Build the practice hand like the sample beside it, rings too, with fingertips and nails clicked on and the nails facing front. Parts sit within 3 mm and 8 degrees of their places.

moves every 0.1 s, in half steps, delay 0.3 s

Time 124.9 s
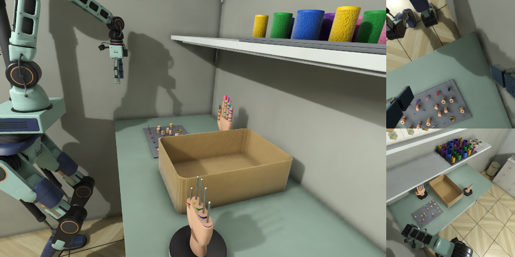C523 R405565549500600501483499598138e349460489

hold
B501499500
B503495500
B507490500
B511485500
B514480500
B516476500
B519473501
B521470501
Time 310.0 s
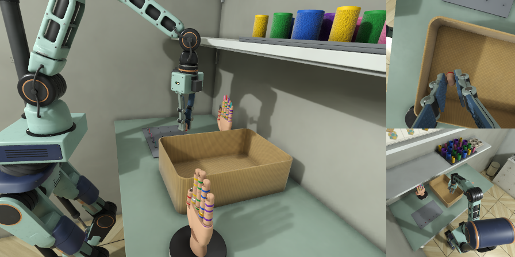C523 R501575424499600501570500572018e422467429

R519518379500536500500
R514520384501532498500
R508524382499530498500
R502526387498522499500
R500526403498512499500
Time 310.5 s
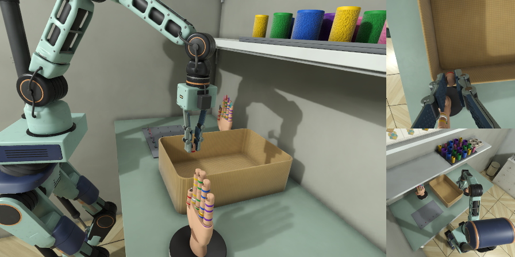C523 R507579394499600501588500547018e430472421

R498524429
R496518460
R498510483
hold
hold
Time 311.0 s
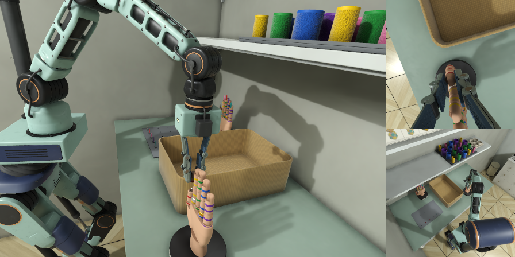C523 R507586368500600501594500534018e438480409

hold
hold
R500510500
R499518502
R499520502500502500500
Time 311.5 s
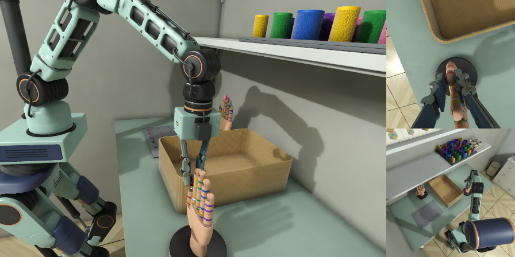C523 R507586368500600500594500534018e438480409

R500516500
R500518500
R500524500
R500530500500500500500
R500532500
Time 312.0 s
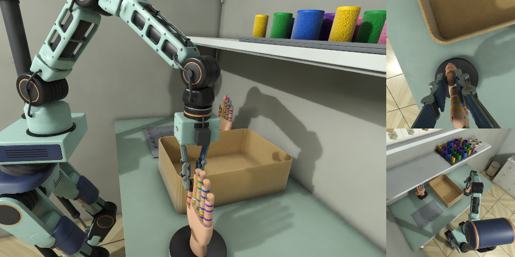C523 R507590368500600500594500533018e440481409

R500530500
hold
hold
R500512500
R500500500
R500498500
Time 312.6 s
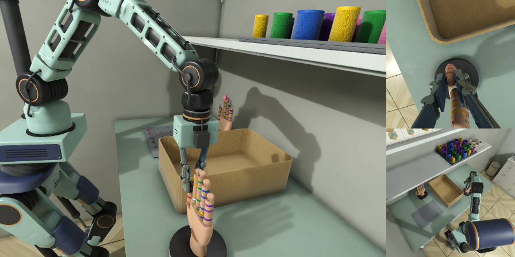C523 R507591368501600500594499533018e440481408

R500496500
hold
hold
R500496500500500500514
hold
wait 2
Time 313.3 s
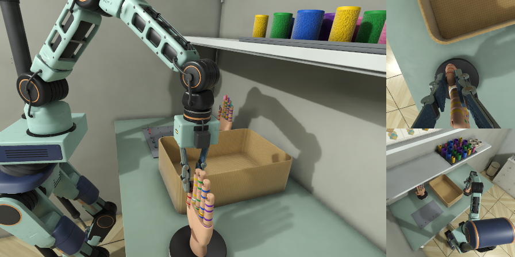C523 R507591368500600500594500533018e440481409

R500502500
hold
hold
R500482500
R499466502
R500464508
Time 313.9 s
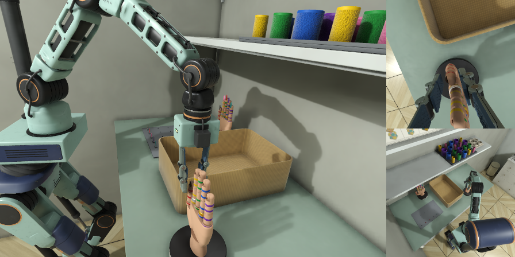C523 R507591368500600500594500533032e440481409

R499472520
R500482549
R496486580
R494488602
R492488618
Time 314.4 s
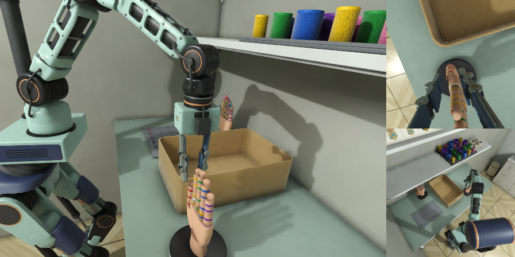C523 R507584371500600500594500533032e437478410

R491486624500498500500
R489486623
R485484622
R483484622
R478486618
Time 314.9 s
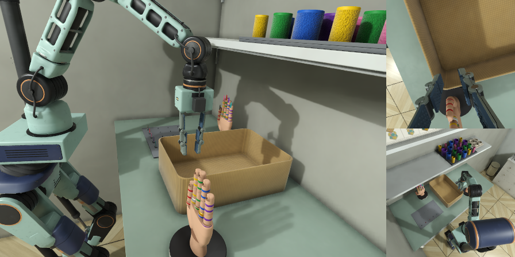C523 R505580401501600500594500534032e430472423

R475486622
R468490622
R464494617
R456504613
R448514613
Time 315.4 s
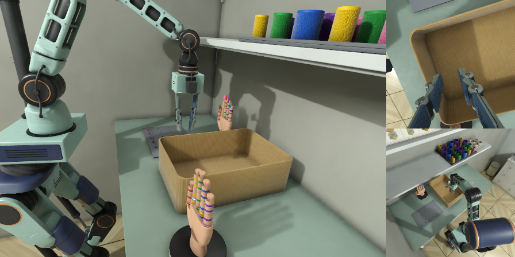C523 R499576435501600500594499534032e420467433

R442528603502498501500
R439544594
R438560581
R437574577
R441584567
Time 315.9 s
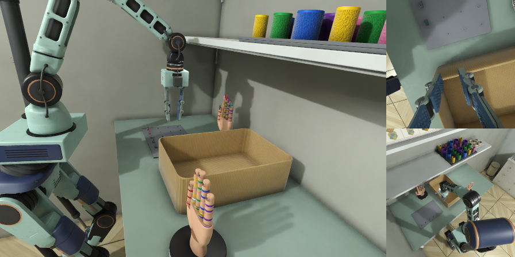C523 R483582467500600500594500535032e413465442

R445592560
R452590550
R460582541500498500500
R472564528
R486542515
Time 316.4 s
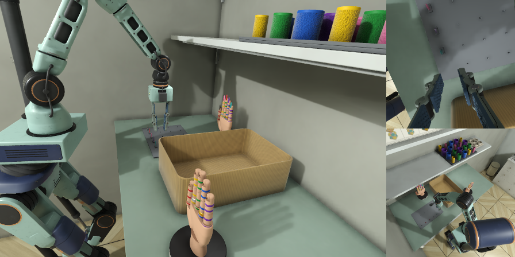C523 R468602484500600500594500535032e416468451

R494520507
hold
hold
hold
hold
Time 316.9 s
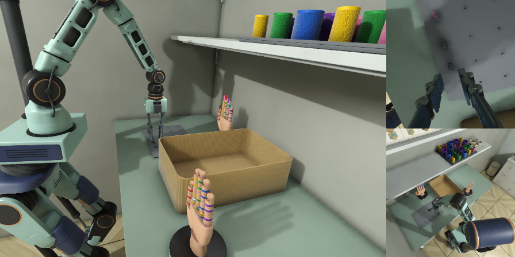C523 R463615490500600500593500536032e421474460

R502516499
R503532497
R502536499
R500530500
R500518500
hold
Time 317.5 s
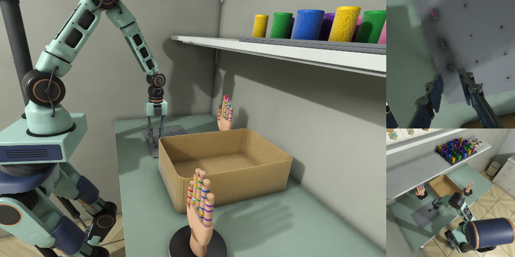C523 R463620489500600500594500535032e424477462

hold
hold
R500500500500500500468
hold
hold
hold
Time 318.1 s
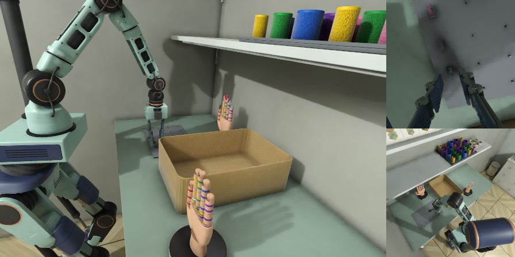C523 R463623489500600500593500535032e425478463

hold
hold
hold
hold
hold
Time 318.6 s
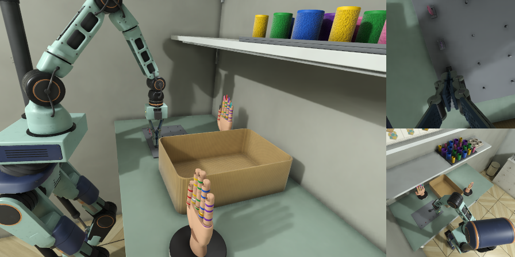C523 R463623489500600500594500535001e425478463

hold
R500480500
R501458496
R509432482
R519416466
R530406448
R540408434
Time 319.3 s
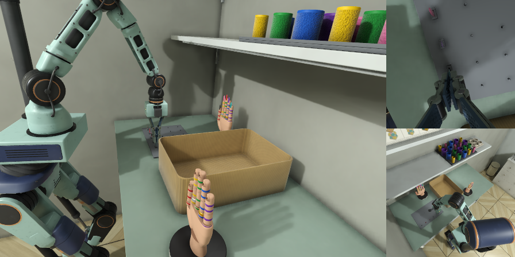C523 R464616488500600500593500536001e421473458

R544412425
R548416419
R551422416
R554426413500502500500
R554430413
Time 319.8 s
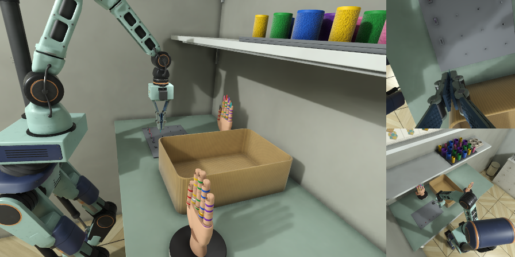C523 R474591472500600501593500536001e411464443

R555432409
R555440409
R556442405
R556446405
R557450401
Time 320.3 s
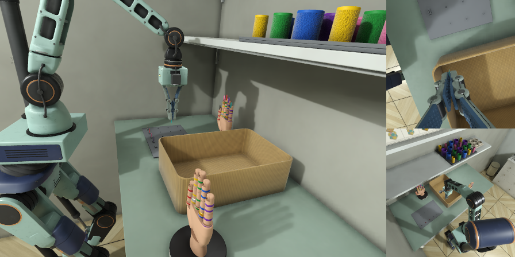C523 R487573450500600501594499535001e409463436

R557458399
R558462397498502499500
R557466393
R553474390
R550482387
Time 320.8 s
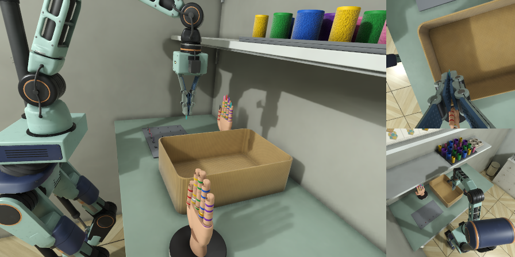C523 R504557420500600501594500535001e421467429

R546490386
R540498384
R533506380
R521516379
R509522378
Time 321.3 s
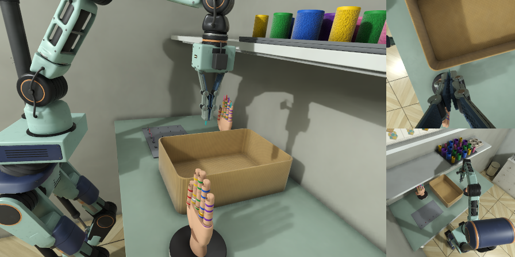C523 R517552393500600501594500535001e434475421

R494528379
R483532382
R473538396
R470540416
R479538447
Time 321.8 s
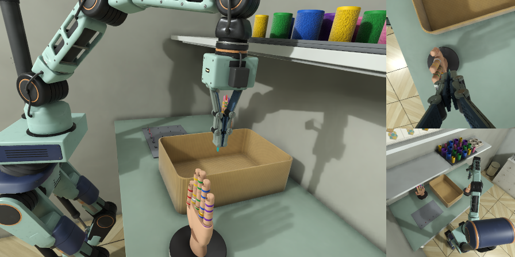C523 R520557356500600500594500535001e446490400

R488536474
R496520491499500502500
R499506498
hold
hold
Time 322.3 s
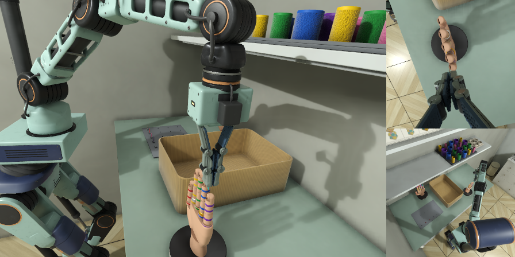C523 R515567340501600500594499534001e445493394

R499506504501500498500
R501512504
R501514502
R502514501
R502512501
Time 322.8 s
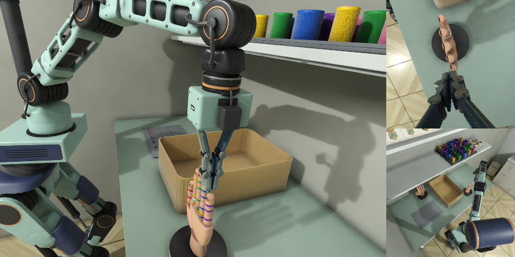C523 R515569340500600501594499534001e446493394

R503510503
R503512503
R502512501
R500510500
R500508500
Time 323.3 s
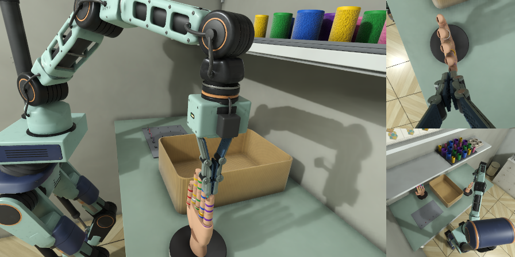C523 R515572340501600501594499534001e446494394

hold
hold
R500508500
R500514500
R500518500500498500500
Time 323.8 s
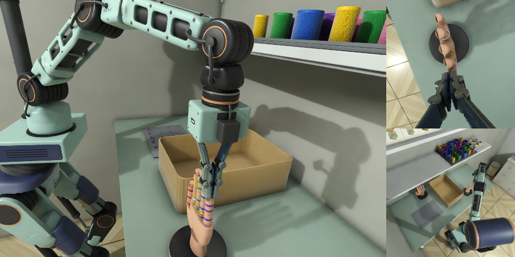C523 R516574340501600501594499534001e446494394

R499520502
R499522502
hold
hold
R499510502
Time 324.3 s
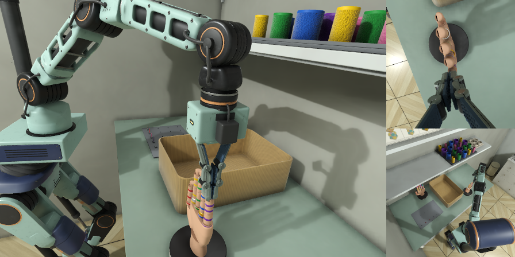C523 R515574340502600500594498535001e446493394

R499500502
R499498502
hold
hold
R498498501500500500512
hold
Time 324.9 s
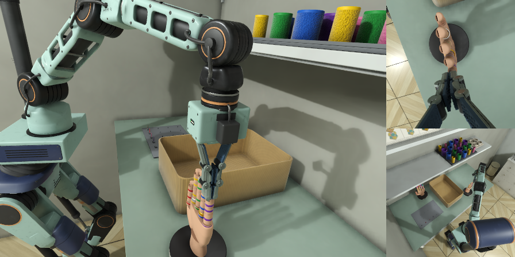C523 R516574340501600500594499535001e446493394

hold
R500498500
hold
hold
hold
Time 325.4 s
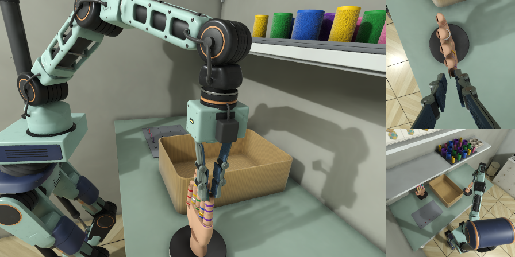C523 R515574340501600500594499535018e446493394

R500482500
R499464504
R494454521
R488458546
R479466579
R473478605
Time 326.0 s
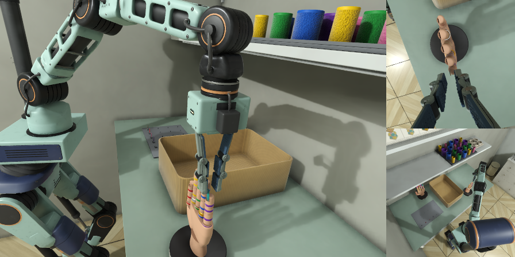C523 R515567342501600500594499535018e444490396

R467488620
R466498621
R467506620
R465510619
R464512621
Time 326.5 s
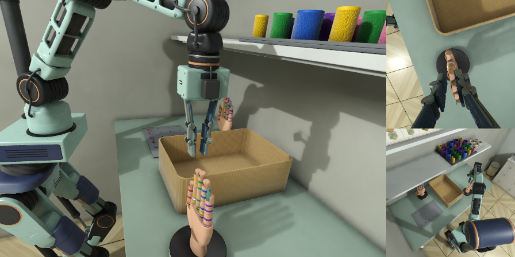C523 R507562370502600500594499535018e432474413

R464514617
R464520617
R464522617
R464522617
R464524617
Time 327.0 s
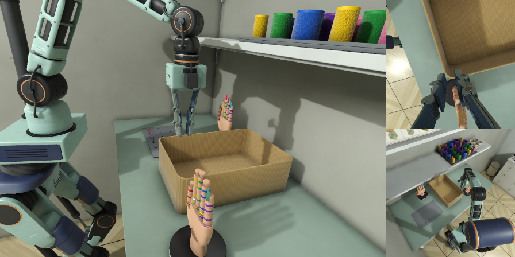C523 R498565400501600500594499535018e420466424

R462528614
R462532614
R461534612
R460536614
R461538610
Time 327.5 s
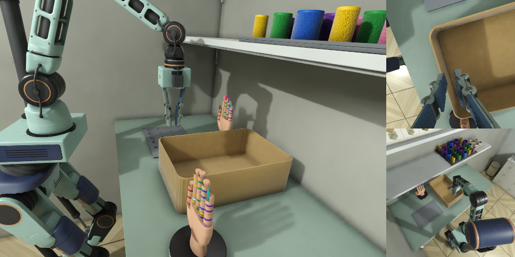C523 R488573432501600500594499535018e409462431

R459540609
R458544607
R458548607
R458552607
R459556603
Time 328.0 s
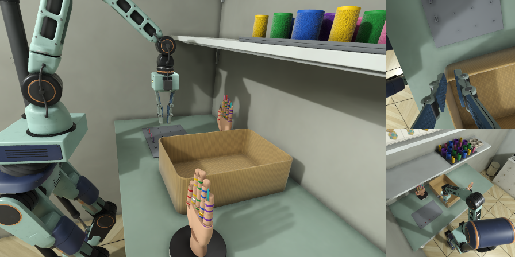C523 R475584466501600500594500535018e408463440

R458562599502498501500
R459568593e531528556
R463574579e533532556
R470574560
R482562537
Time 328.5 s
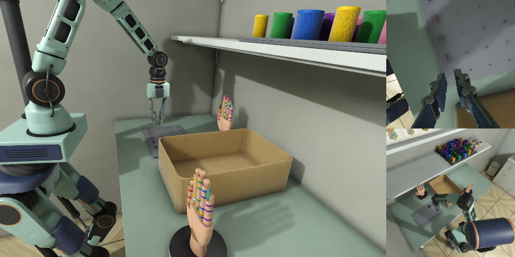C523 R463601494500600500594500535018e415469454

R494544517
R499520504
R500506500
R500500500500500500500
hold
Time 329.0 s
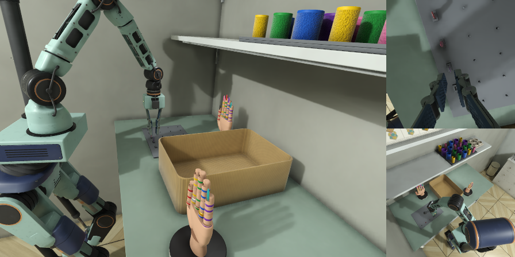C523 R458615503500600500594500535018e421476464

hold
R499514498
R497530497
R498534499
R500528500
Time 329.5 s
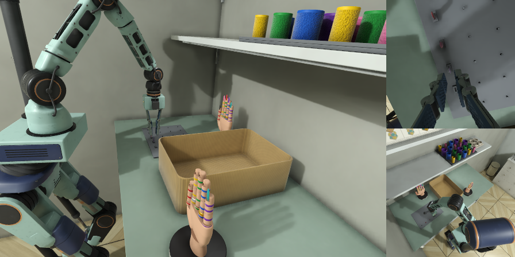C523 R458617503500600500594500535018e421476465

R500516500
hold
hold
R500500500500500500482
hold
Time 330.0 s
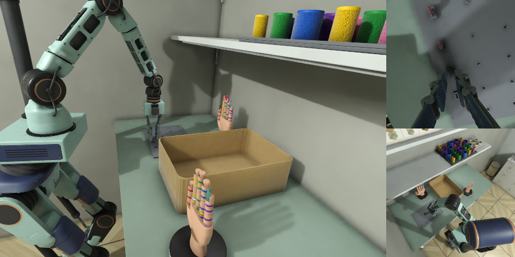C523 R458623503500600500594500535018e424479468

hold
hold
hold
hold
hold
hold
